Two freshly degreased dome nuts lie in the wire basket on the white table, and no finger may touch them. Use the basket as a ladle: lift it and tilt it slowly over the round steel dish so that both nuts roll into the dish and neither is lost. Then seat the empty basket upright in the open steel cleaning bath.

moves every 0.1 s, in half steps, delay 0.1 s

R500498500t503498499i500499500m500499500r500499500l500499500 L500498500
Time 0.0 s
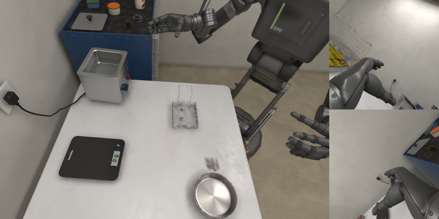C554 R502597418449504414414498551096t515488623i521606624m504606625r487607622l472604602e560648503 L590600315415498553550531581096t515512623i521394624m504394625r487393622l472396602e682652362

Rt500497499i501500500m500486501r500491501l500492504
Ri501493502r499486503l499491505
Ri500491502m499488501r500486502l499494503
Rm499486499r500488501l501493503
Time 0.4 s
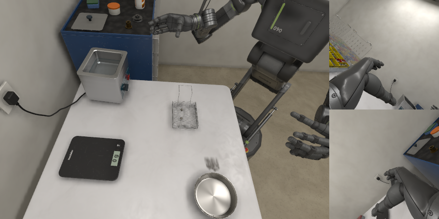C554 R502597418449504414414498551096t515486622i522602625m504594626r487596624l471597606e560648503 L590600315415498553550531581096t515512623i521394624m504394625r487393622l472396602e682652362

Ri500494501m500486499l501493502
Ri500494500m500487498r500494499l501495502
Ri500494500m500487497r500496499
Ri500495500m500487496r500496499
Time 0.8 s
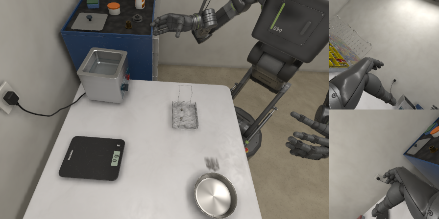C554 R502597418449504414414498551085t515485622i522592627m503578625r487585623l472590609e560648503 L590600315415498553550531581096t515512623i521394624m504394625r487393622l472396602e682652362

Ri500494500m501488496r500496498
Rm501488495
Ri500495499m501488494r500499499
Ri500496499m500489494
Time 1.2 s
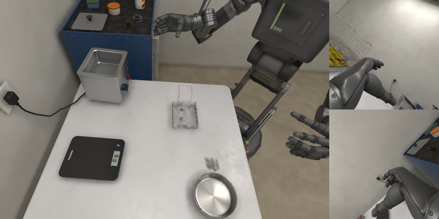C554 R502597418449504414414498551073t515485622i521585627m504561619r487581621l472590609e560648503 L590600315415498553550531581096t515512623i521394624m504394625r487393622l472396602e682652362

Ri500496499m500490494
R502502495504500500500m501491494
R505504487509502500500m501491495
R508510474517502499500m500492496
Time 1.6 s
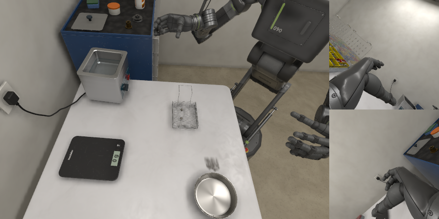C554 R502598417449505414414497551065t515485622i521580625m505548611r487581621l472590609e560648503 L590600315415498553550531581096t515512623i521394624m504394625r487393622l472396602e682652362

R509516463523502498500m500492496
R512522455531502497500m500493496
R515526451535502495500e469488451
R516526453537500494500
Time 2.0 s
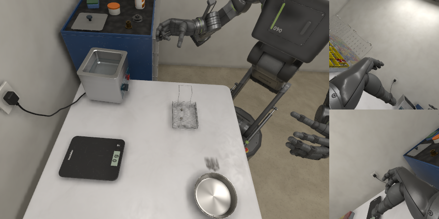C554 R505602409448522418415488551060t515485622i521580625m505539606r487581621l472590609e556648496 L590600315415498553550531581096t515512623i521394624m504394625r487393622l472396602e682652362

R515530456540500495500
R518532459540500495500
R520532462539498493500
R519532465539496493500
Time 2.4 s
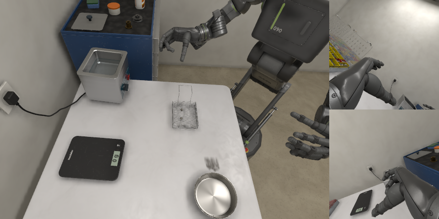C554 R508610400448545427414477547059t515485622i521580625m505537605r487581621l472590609e551645485 L590600315415498553550531581096t515512623i521394624m504394625r487393622l472396602e682652362

R518534468539496493500
R518534472539496493500e485484463
R520534476538494491500e485484467
R521536479537492490500
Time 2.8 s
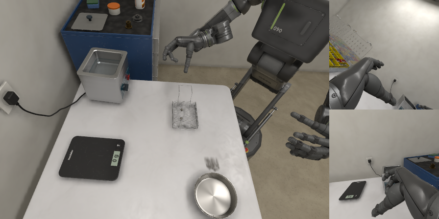C554 R512618394452566442412469537059t515485622i521580625m505537605r487581621l472590609e549643476 L590600315415498553550531581096t515512623i521394624m504394625r487393622l472396602e682652362

R521540484539492489500
R522538486537492490500
R523540487537492490500
R523542492536492488500
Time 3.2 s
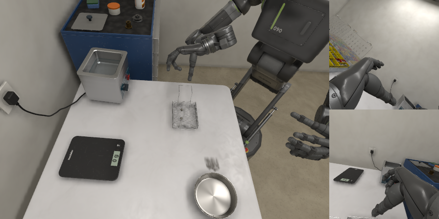C554 R517627391460582460408467523059t515485622i521580625m505537605r487581621l472590609e548641470 L590600315415498553550531581096t515512623i521394624m504394625r487393622l472396602e682652362

R523544496535490486500
R522544501535490486500
R524548504535490484500e537526474
R521546508531490486500e562544472
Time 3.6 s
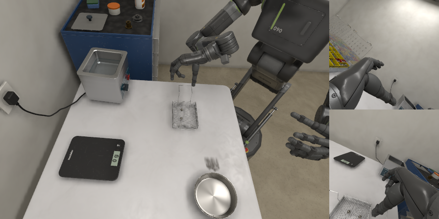C554 R522637391470593481405471508059t515485622i521580625m505537605r487581621l472590609e548640466 L590600315415498553550531581096t515512623i521394624m504394625r487393622l472396602e682652362

R521548512528492485500e565544479
R515538513522494490500e543528489
R509528511515496493500e527518496
R504516509507498497500e512508501
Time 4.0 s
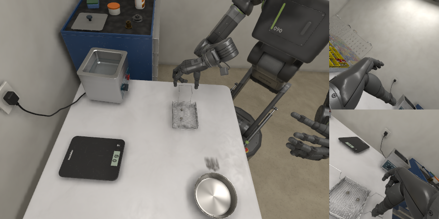C554 R526647394480598497402480498059t515485622i521580625m505537605r487581621l472590609e560648461 L591601315415498553550531581096t515512623i521394624m504394625r487393622l472396602e682652362

R501506506504498498500e505502502
Re501500502
hold
hold
hold
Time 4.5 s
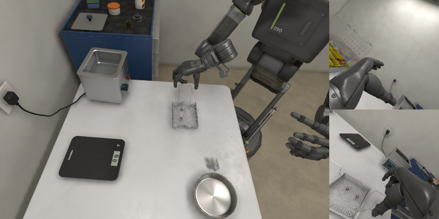C554 R526648395481598500402481496059t515485622i521580625m505537605r487581621l472590609e561649462 L590600315415498553550531581096t515512623i521394624m504394625r487393622l472396602e682652362

hold
R501496502
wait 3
R506506508500502500500
R512514517e518516511
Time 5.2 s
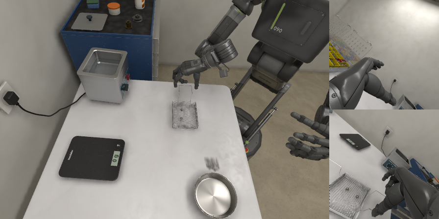C554 R527648395481598500402481497059t515485622i521580625m505537605r487581621l472590609e561649462 L590600315415498553550531581096t515512623i521394624m504394625r487393622l472396602e682652362

R513530518500502500500e525520521
R507542516498502501500e521520528
R501550511e516516530
R494548507500502500500e513512525
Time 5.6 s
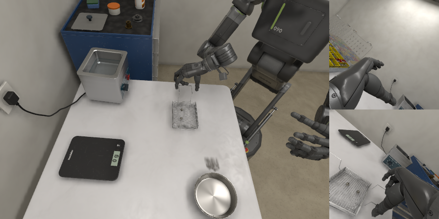C554 R529655398480598500402480498059t515485622i521580625m505537605r487581621l472590609e565652466 L591601315415498553550531581096t515512623i521394624m504394625r487393622l472396602e682652362

R493538503
R495528502
R496514502
hold
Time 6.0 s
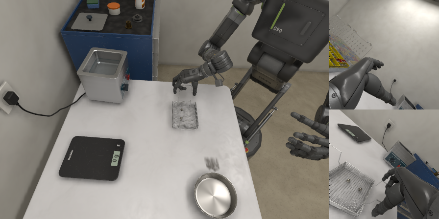C554 R527663398481598500402481499059t515485622i521580625m505537605r487581621l472590609e567654470 L590600315415498553550531581096t515512623i521394624m504394625r487393622l472396602e682652362

hold
Rm501501500
Rt500513502i500493500r500492500
Rt500514502i501494501r498494502
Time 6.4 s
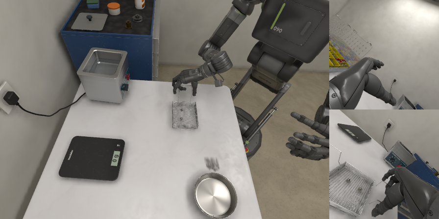C554 R527663398481598500402481499058t515485622i521580625m506537605r487581621l472590609e568655470 L590600315415498553550531581096t515512623i521394624m504394625r487393622l472396602e682652362

Ri501490500m499500501r498492501
Ri501490499r499491500
Ri500489498r500490499
Ri499490498r501490499
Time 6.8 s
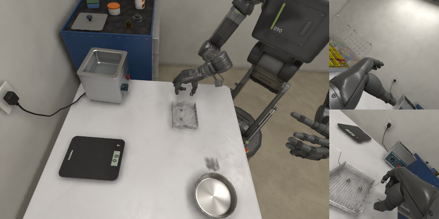C554 R527663398481598500402481499039t515499624i523568625m505538606r486570622l472589609e568655470 L590600315415498553550531581096t515512623i521394624m504394625r487393622l472396602e682652362

Ri499491498m500500499r501490498
Rt500501501i499491499r501490498
Rt499502501i499492499r501490497
Rt499504502i499491499m501501501r501489497
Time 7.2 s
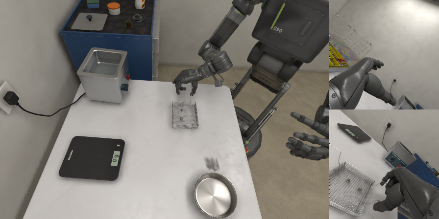C554 R527663398481598500402481499039t515496624i522561625m505537604r487560621l472589609e568655470 L590600315415498553550531581096t515512623i521394624m504394625r487393622l472396602e682652362

Rt498509502i499490497m501502502r502489496
Rt498513502m500503504r502489495
Rt499517503m500504505
hold
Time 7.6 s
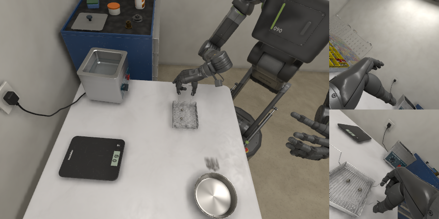C554 R527663398481598500402481499040t514493624i521559625m506536604r487557621l472589609e568655470 L590600315415498553550531581096t515512623i521394624m504394625r487393622l472396602e682652362

R501490502500500500500t501508501m499501501
R501478502t501511500m499502501
R499464503t501514500m499503501
R498458501t499517500m499506503r501492496
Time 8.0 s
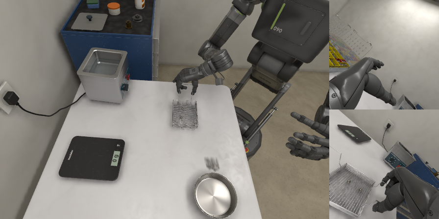C554 R527660398481598500402481499036t517496624i521560625m506536603r488556620l472589609e567654469 L590600315415498553550531581096t515512623i521394624m504394625r487393622l472396602e682652362

R500454500t496515500i499489496m499507505r501493497
R501456502t494512500m499507507r501494498
R501462502
R501472502
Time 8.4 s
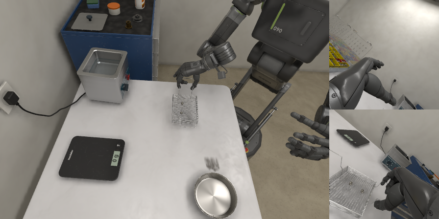C554 R527652399481598500402481499033t515503624i520563625m506538605r488557620l472589609e565652465 L590600315415498553550531581096t515512623i521394624m504394625r487393622l472396602e682652362

hold
hold
hold
R499496487497500499500
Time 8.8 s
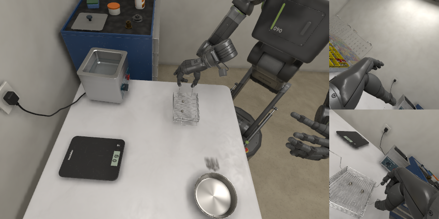C554 R527649398481598500402481499033t514503624i520563625m506538605r488558621l472589609e564651464 L590600315415498553550531581096t515512623i521394624m504394625r487393622l472396602e682652362

R498494472498500496500
R499492454498500495500
R499492441498500492500
R502488422497500488500
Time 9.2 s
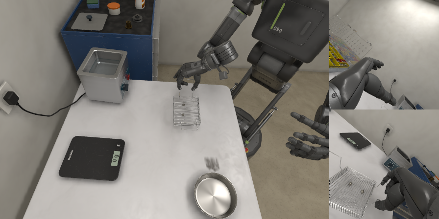C554 R527649391484599500401484499033t514503624i520563625m506538605r488558621l472589609e564650458 L590600315415498553550531581096t515512623i521394624m504394625r487393622l472396602e682652362

R504486408495502485500
R509484399495506480500e500448410
R513484398494508477500e485432414
R517482402492512473500e478422422
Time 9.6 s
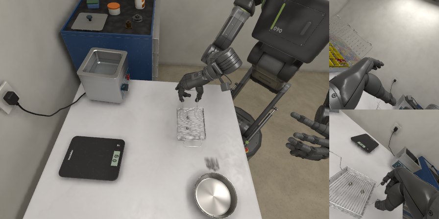C554 R529647371496600498400496502033t514503624i520563625m506538605r488558621l472589609e566642441 L590601315415498553550531581096t515512623i521394624m504394625r487393622l472396602e682652362

R521484411491516471500e481418430
R527486424490520469500e490424439
R529488434489522470500e496432449
R531492444489522470500e501442458
